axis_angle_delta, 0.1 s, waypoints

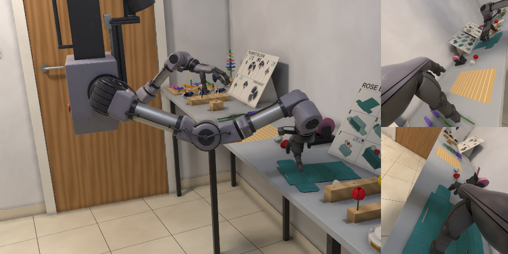R 638 -363 840, 0 -1 -100, 27 96 -1, 96, tips 15 -38 107, 29 132 104, 5 133 105, -19 132 102, -44 122 85. L 560 311 991, 32 -27 -91, -69 58 -42, 96, tips 15 12 123, 26 -105 124, 5 -106 125, -16 -106 122, -40 -102 103. Base. Camera -18 -1692 1419, 21 94 -28, 97 -23 -6

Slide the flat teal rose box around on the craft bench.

right position: 0.1 0.1 -4.9; gripper: 9.5; thumb: 0.1 0.1 0.0; index: 0.0 0.0 0.0; middle: 0.0 -0.1 0.0; ring: 0.0 0.1 -0.1; little: 0.0 0.3 -0.4
left position: 0.0 0.0 0.1; rotation: 0.41 0.62 0.66 0.5; thumb: 0.0 0.0 0.0
base: 0.0 0.0 0.0
